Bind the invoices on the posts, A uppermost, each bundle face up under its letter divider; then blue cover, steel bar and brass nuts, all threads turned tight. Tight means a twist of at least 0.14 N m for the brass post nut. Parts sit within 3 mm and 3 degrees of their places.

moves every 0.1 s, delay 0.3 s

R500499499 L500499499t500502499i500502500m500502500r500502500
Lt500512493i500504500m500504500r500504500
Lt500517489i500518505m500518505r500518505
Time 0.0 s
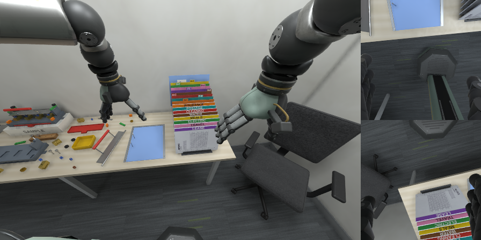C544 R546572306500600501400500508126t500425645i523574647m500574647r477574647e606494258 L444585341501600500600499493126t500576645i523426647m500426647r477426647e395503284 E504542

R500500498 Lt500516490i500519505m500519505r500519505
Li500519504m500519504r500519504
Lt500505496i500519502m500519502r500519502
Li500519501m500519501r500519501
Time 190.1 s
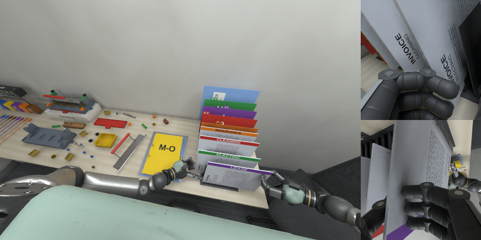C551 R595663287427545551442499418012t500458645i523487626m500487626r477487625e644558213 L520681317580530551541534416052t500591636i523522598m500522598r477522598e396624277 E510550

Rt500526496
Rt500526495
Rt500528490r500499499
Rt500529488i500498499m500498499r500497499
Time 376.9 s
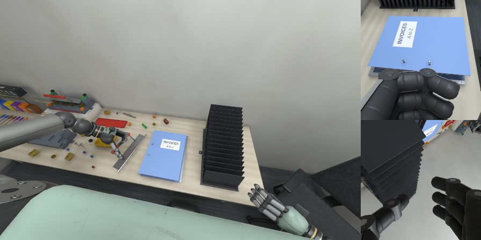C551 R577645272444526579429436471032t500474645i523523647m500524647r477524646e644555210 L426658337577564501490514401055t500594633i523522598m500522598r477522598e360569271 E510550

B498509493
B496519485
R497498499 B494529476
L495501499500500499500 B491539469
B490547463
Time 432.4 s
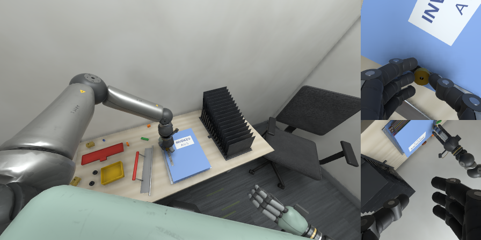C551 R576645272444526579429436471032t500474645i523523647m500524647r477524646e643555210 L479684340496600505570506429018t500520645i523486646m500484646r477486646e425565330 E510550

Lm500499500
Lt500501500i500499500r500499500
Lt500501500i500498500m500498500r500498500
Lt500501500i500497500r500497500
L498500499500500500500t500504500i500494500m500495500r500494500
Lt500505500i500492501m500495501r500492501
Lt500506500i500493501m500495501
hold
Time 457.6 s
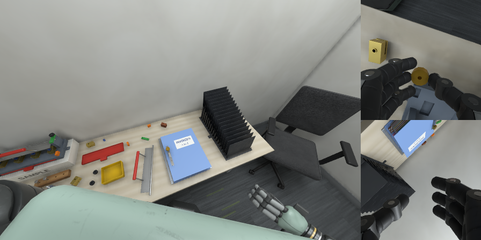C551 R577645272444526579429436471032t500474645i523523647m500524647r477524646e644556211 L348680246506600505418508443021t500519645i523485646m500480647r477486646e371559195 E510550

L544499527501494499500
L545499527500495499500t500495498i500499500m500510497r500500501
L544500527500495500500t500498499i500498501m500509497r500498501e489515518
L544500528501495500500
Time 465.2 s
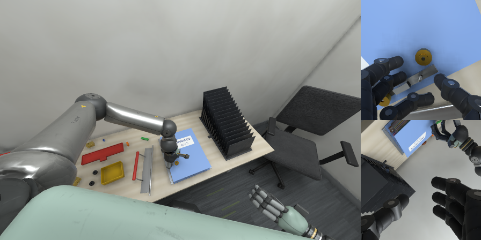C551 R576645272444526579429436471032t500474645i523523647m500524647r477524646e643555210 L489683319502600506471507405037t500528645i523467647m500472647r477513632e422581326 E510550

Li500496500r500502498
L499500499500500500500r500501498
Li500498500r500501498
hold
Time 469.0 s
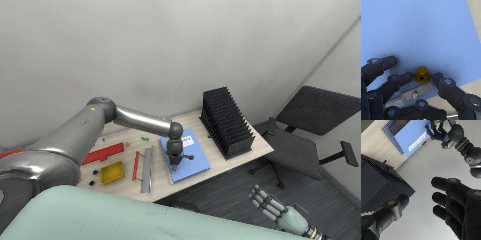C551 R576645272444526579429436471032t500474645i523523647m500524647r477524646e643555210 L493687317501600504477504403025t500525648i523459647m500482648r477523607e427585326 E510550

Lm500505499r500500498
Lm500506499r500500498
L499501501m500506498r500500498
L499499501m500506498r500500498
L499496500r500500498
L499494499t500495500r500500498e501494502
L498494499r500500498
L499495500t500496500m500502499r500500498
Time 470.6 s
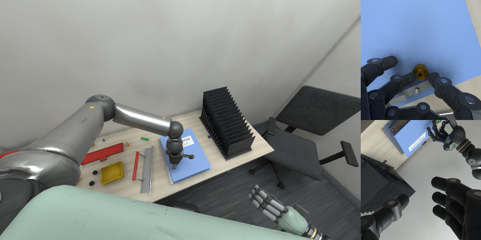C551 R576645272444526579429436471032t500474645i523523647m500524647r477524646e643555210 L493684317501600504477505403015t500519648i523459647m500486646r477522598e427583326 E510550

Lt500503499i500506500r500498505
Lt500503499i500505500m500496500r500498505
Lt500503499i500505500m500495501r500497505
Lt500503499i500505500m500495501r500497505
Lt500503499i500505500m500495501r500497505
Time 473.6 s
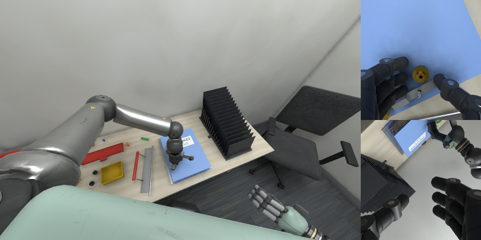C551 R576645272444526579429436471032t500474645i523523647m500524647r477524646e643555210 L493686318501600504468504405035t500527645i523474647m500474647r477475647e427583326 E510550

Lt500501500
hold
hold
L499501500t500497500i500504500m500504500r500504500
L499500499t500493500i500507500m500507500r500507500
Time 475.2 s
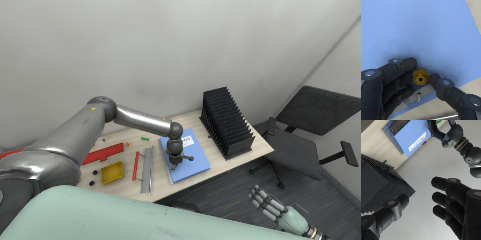C551 R576645272444526579429436471032t500474645i523523647m500524647r477524646e643555210 L493687318501600504469504405021t500520645i523486646m500481647r477484646e428584326 E510550

L499498499
L499496499
L499493500
L499490499
L502488498m500503499
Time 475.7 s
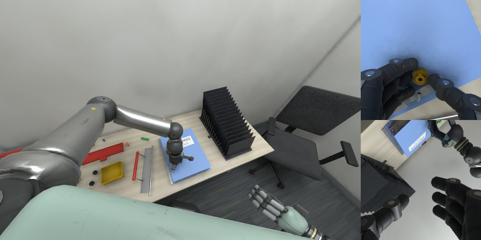C551 R576645272444526579429436471032t500474645i523523647m500524647r477524646e643555210 L493687318501600504469504405021t500519644i523487645m500481647r477486646e427584326 E510550

L504487498t500497499i500502500m500502500r500501500
L506489497t500503502i500499501m500498501r500499501
L505492497t500503502i500498501
L503496498t500499500i500499500m500500501r500501500
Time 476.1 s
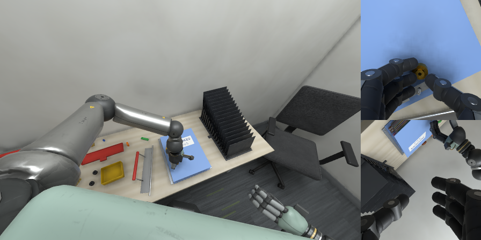C551 R576645272444526579429436471032t500474645i523523647m500524647r477524646e643555210 L494683317501600504469504405010t500514643i523487645m500487645r477486646e427582327 E510550

Lt500502501i500499501m500499501r500500501
Lt500498500i500501500m500501500r500501500
Lt500501501i500499501m500499500
hold
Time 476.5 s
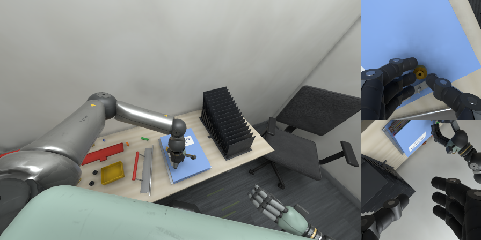C551 R576645272444526579429436471032t500474645i523523647m500524647r477524646e643555210 L496680317501600504468504405012t500516644i523486646m500486646r477485646e429581327 E510550

hold
L499500499t500503500i500497500m500497500r500497500
L499501499t500507500i500494500m500494500r500493500
L498502498500501500500t500510500i500491500m500491500r500490500
L498502498t500510500i500491500m500491500r500491500
L498502498500501500500
L498502498500502500500
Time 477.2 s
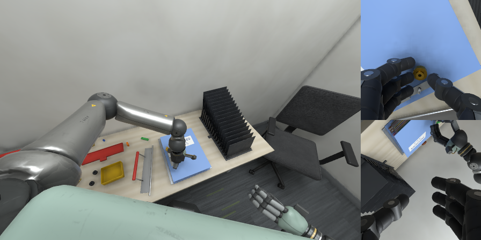C551 R576645272444526579429436471032t500474645i523523647m500524647r477524646e643555210 L496680317501600504468504405020t500520645i523482647m500482647r477482646e430581327 E510550

L499503498
L499504499
L499507499
L498509498500501500500
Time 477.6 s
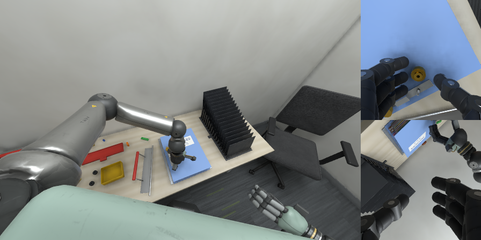C551 R576645272444526579429436471032t500474645i523523647m500524647r477524646e643555210 L496682316501600504466504406035t500527645i523475647m500474647r477475646e430582327 E510550

L498509498
L499509499
L499506498
L499502496
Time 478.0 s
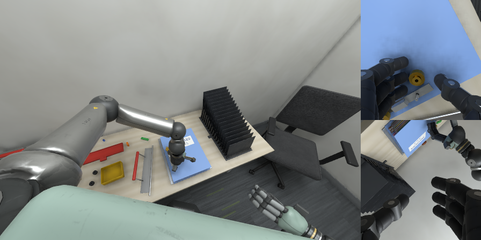C551 R576645272444526579429436471032t500474645i523523647m500524647r477524646e643555210 L495685316501600504465504406036t500528645i523474647m500474647r477474647e430584327 E510550

L499500494
L498500492
L497500489
L497500488
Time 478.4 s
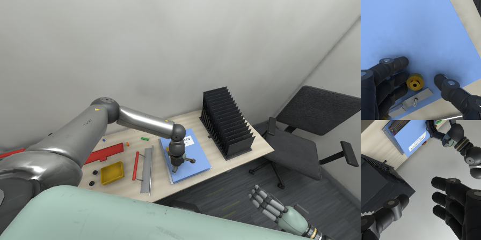C551 R576645272444526579429436471032t500474645i523523647m500524647r477524646e643555210 L496687315501600504465504406036t500528645i523474647m500474647r477474647e430585326 E510550

L497500487
L497500486
L498500486t500501501
L498500486
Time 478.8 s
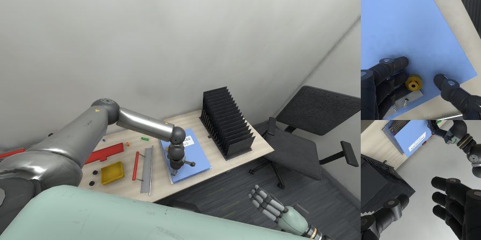C551 R576645272444526579429436471032t500474645i523523647m500524647r477524646e643555210 L495687310501600504465504406035t500527645i523474647m500474647r477474647e430586326 E510550

L497500486500500499500e502500500
L497500486e502500500
L497500487e500505498
L497500486e499513494
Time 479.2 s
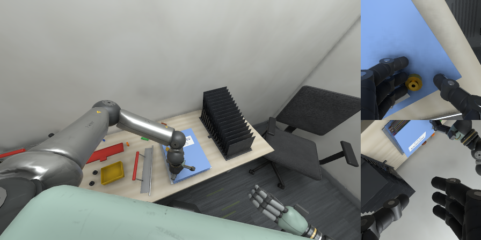C551 R576645272444526579429436471032t500474645i523523647m500524647r477524646e643555210 L494687305501600504465504406035t500527645i523474647m500474647r477474647e430588325 E510550

L498500485e495524489
L498500486t500502501e491532483
L498500489t500502500e491530483
L498500493t500501500e494522486
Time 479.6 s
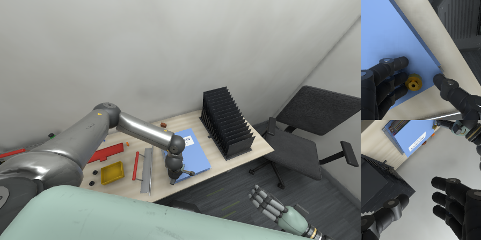C551 R576645272444526579429436471032t500474645i523523647m500524647r477524646e643555210 L493687299501600504465504406035t500527645i523474647m500474647r477474647e430590324 E510550

Le498511493
Lt500499500
hold
L499499499
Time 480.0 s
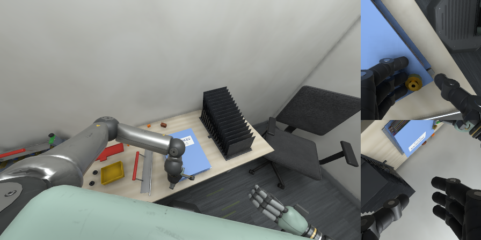C551 R576645272444526579429436471032t500474645i523523647m500524647r477524646e643555210 L493688295502600504465504406036t500528645i523474647m500474647r477474647e426602318 E510550

hold
hold
L499500498500501500500
L498500496500502500500e502497502
L498499494500503500500e504494504
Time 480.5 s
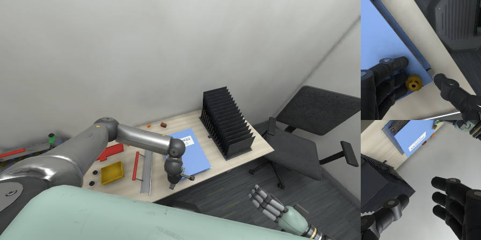C551 R576645272444526579429436471032t500474645i523523647m500524647r477524646e643555210 L493687295501600504465504406036t500528645i523474647m500474647r477474647e426603317 E510550

L498499492500504500500e505493505
L498500491500505500500e505494504
L498499492500505500500e504494504
L498499494500503500500e504494504
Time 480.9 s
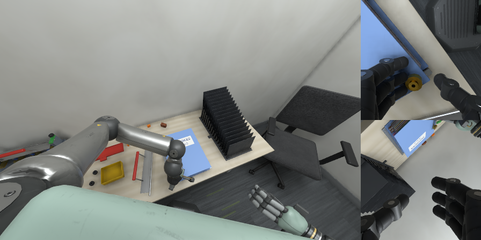C551 R576645272444526579429436471032t500474645i523523647m500524647r477524646e643555210 L493687293501600504462504408036t500528645i523474647m500474647r477474647e427602318 E510550

L498500495500502500500e504494505
hold
hold
hold
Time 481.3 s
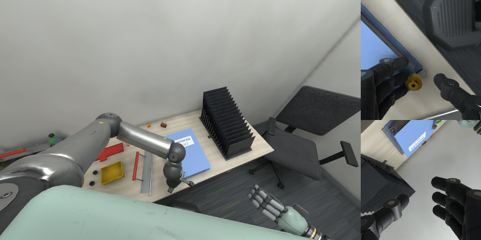C551 R576646272444526579429436471032t500474645i523523647m500524647r477524646e643555210 L492688290501600504457504410036t500528645i523474647m500474647r477474647e429599320 E510550

Le501497502
Le503494504
L499499499
L498498499
L499494500e495507496
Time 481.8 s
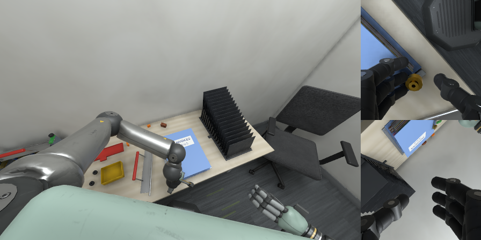C551 R576645272444526579429436471032t500474645i523523647m500524647r477524646e643555210 L492688290501600504456504410036t500528645i523474647m500474647r477474647e430598321 E510550

L500491501500501499500e492512492
L499490501500505500500e497501499
L497491501501510500500e503486508
L498494502501517500500e506476513
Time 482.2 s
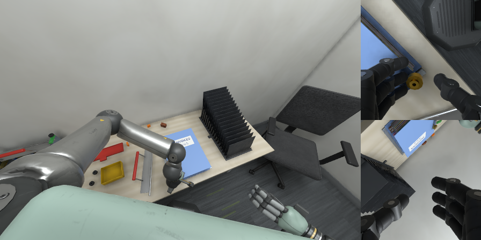C551 R576645272444526579429436471032t500474645i523523647m500524647r477524646e643555210 L492686290501600504456504410036t500528645i523474647m500474647r477474647e429598321 E510550

L497498503500522500500e506472513
L497499503499525500500e506471512
L496499503500526500500e503477509
L496499502500525500500e499488504
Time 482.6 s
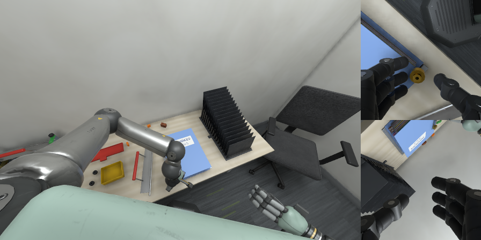C551 R576645272444526579429436471032t500474645i523523647m500524647r477524646e643555210 L492683291502600504443505418036t500528645i523474647m500474647r477474647e430594323 E510550

L496500502500525500500e496493502
L497500502501525500500
L498499501503526501500
L498499500504526501500
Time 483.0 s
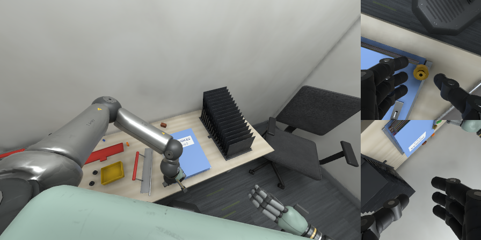C551 R576645272444526579429436471032t500474645i523523647m500524647r477524646e643555210 L491683292503600503416504446036t500528645i523474647m500474647r477474647e431584327 E510550

L499499499506525500500
L499500498507524500500
L498500498507524500500e504503499
L498499498509523499500
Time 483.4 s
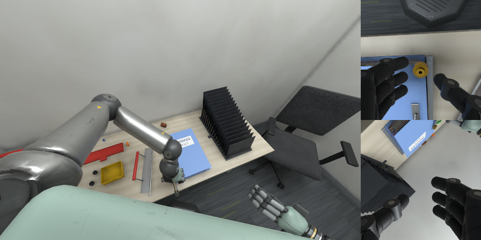C551 R576645272444526579429436471032t500474645i523523647m500524647r477524646e643555210 L490683293504600505402505483036t500528645i523474647m500474647r477474647e432582327 E510550

L498499498512522497500
L498500497513521496500
L498501497513519495500
L498502498510514496500
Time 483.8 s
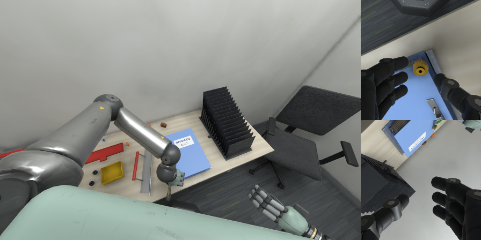C551 R576645272444526579429436471032t500474645i523523647m500524647r477524646e643555210 L490683293508599515402505519036t500528645i523474647m500474647r477474647e433583327 E510550

L497502498507509498500
L498501499504504499500
L500501499501501499500e491504497
hold
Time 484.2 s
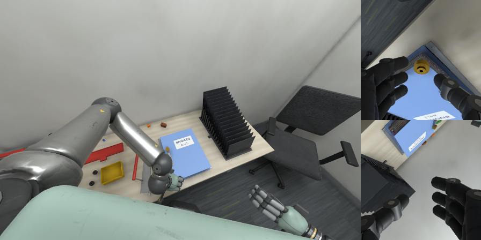C551 R576645272444526579429436471032t500474645i523523647m500524647r477524646e643555210 L490683292520594528412504547036t500528645i523474647m500474647r477474647e430586326 E510550

hold
hold
hold
hold
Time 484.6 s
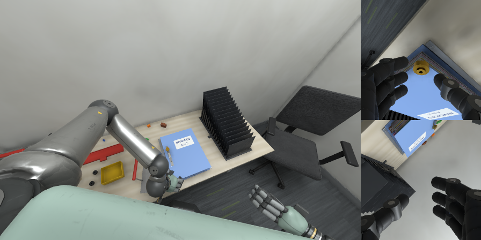C551 R576645272444526579429436471032t500474645i523523647m500524647r477524646e643555210 L490684292522593531414504550036t500528645i523474647m500474647r477474647e427587325 E510550

L499502499500501500500e494502499
L499504499500502500500e488504497
L499506499500503500500e487504496
L499508500500504500500e487502496
L499507500e488503496
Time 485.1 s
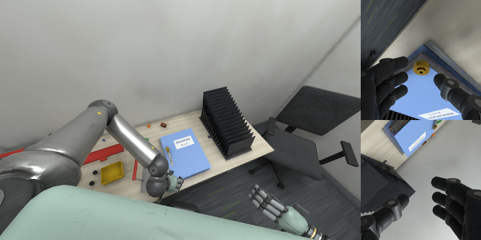C551 R576645272444526579429436471032t500474645i523523647m500524647r477524646e643555210 L490684292522593530414504551036t500528645i523474647m500474647r477474647e426588325 E510550

L499505500e490505496
L500503499e492506496
L500502499e492506496
hold
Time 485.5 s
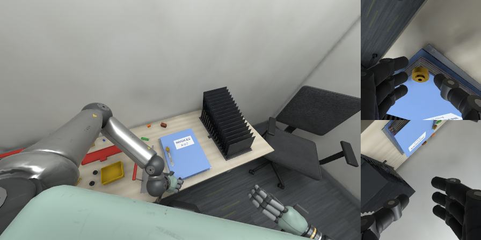C551 R576645272444526579429436471032t500474645i523523647m500524647r477524646e643555210 L490688293523593529416504554036t500528645i523474647m500474647r477474647e421590323 E510550

hold
L499499499
hold
hold
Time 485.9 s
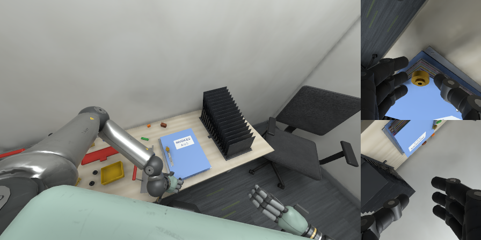C551 R576645272444526579429436471032t500474645i523523647m500524647r477524646e643555210 L490689293523593529416504554036t500528645i523474647m500474647r477474647e418592321 E510550

Lt500495500i500504500m500503500r500503500
Lt500492500i500508500m500507500r500507500
Lt500494500i500511500m500510500r500510500
L500500500t500494500i500506500m500505500r500505500
Lt500494500i500505500m500505500r500505500
Lt500497499i500501500m500501500r500500499
